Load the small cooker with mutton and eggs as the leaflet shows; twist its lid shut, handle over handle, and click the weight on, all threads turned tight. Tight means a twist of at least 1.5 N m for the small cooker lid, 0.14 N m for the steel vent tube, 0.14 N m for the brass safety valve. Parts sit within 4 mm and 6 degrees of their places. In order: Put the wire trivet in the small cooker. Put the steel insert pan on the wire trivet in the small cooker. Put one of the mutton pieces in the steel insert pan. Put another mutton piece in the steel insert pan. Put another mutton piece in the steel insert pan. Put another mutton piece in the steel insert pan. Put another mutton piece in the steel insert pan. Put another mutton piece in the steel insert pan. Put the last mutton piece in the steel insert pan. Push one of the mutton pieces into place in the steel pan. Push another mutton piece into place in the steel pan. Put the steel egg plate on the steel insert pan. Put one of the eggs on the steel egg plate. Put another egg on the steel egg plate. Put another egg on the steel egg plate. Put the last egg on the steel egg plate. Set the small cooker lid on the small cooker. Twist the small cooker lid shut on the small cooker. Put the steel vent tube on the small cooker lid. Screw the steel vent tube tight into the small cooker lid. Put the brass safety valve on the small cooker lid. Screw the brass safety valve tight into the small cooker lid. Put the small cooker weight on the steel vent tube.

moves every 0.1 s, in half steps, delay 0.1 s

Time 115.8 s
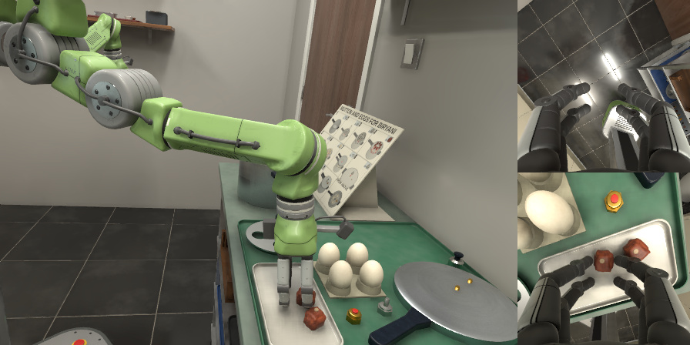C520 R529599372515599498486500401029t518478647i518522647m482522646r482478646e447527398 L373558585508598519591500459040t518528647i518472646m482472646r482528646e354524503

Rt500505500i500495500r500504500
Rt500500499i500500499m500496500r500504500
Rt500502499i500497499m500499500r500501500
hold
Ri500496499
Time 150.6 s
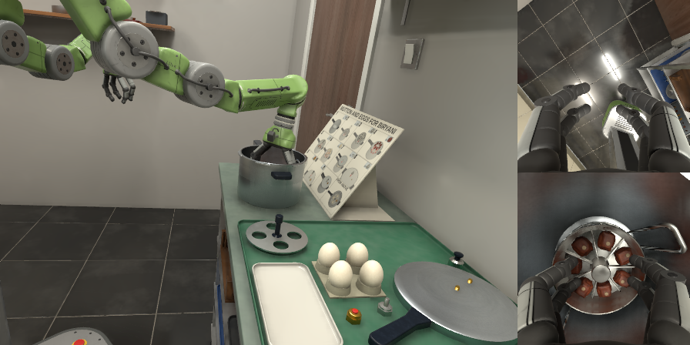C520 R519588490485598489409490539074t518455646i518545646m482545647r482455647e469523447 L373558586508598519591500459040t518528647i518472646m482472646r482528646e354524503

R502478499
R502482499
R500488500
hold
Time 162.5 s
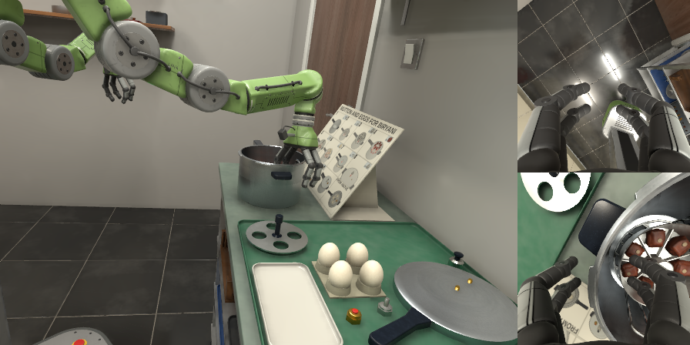C520 R536584472497598483433511574074t518455646i518545646m482545647r482455646e473525440 L373558585508598519591500459040t518528647i518472646m482472646r482528646e354524503

R493516490503510501500
R497514495
R497512499500500500500
R499508498
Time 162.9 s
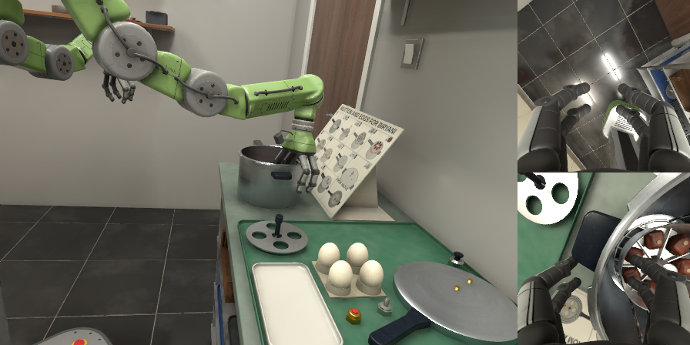C520 R534588470494599484438509578074t518455646i518545646m482545647r482455646e472527439 L373558585508598519591500459040t518528647i518472646m482472646r482528646e354524503

R499504498
hold
hold
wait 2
R497498499
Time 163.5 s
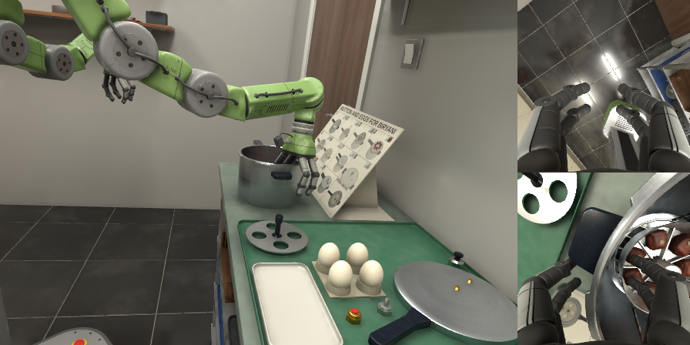C520 R534589471494599484438509578074t518455646i518545646m482545647r482455646e472527439 L373558585508598519591500459040t518528647i518472646m482472646r482528646e354524503

hold
R497498499
hold
hold
R497500499
hold
hold
R499500498
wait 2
Rm500501500
R498500501
hold
R496500502
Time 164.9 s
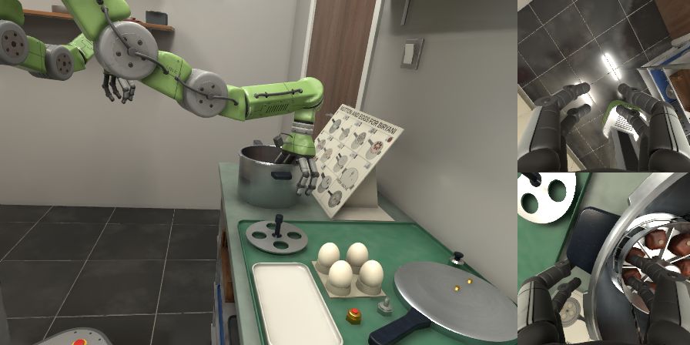C520 R534589471494599485438509578074t518455646i518545646m482544646r482455646e473527439 L372558585508598519591500459040t518528647i518472646m482472646r482528646e354524503

R496500502
Rm500502501
R498500501
hold
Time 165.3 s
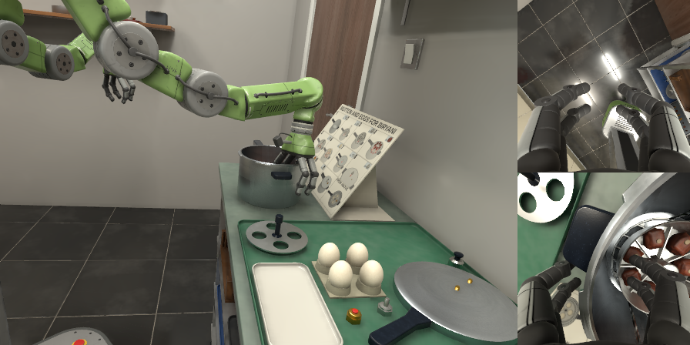C520 R534589472494599485438509578074t518455646i518545646m482544647r482455646e473527440 L372558585508598519591500459040t518528647i518472646m482472646r482528646e354524503

R497500499
R497500499
R497496499
R499490498
R499476498
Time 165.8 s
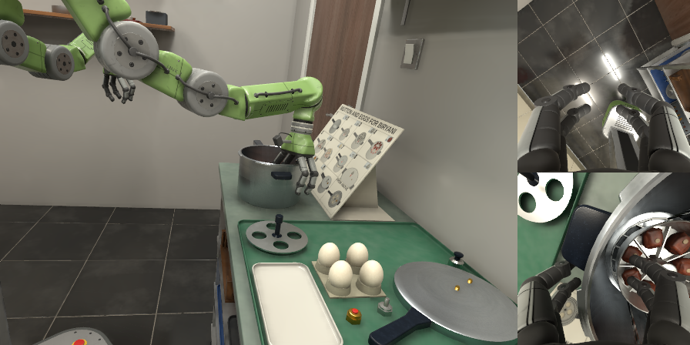C520 R534588472494599485438509578074t518455646i518545646m482546647r482455646e472527440 L373558586508598519591500459040t518528647i518472646m482472646r482528646e354524503

R499460498m500500499
R496442497m500499499
R498428496
R499420498
